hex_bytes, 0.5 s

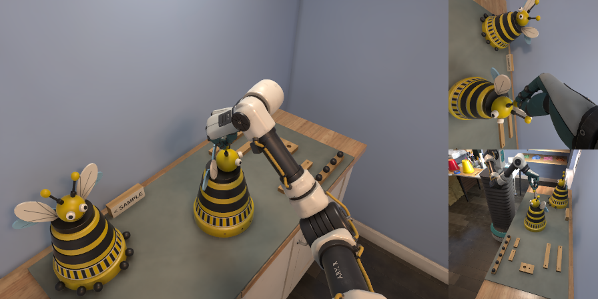R -5 562 717, 8 87 48, -100 8 2, 0, tips 15 42 124, 24 49 125, 6 51 124, -10 41 60, -21 40 55. Base. Camera 928, -1 63 77, 100 1 0

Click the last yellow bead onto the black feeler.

8218127A980E8427F4FFF8018127F98068128028008008008008008007F680E7F5800800800
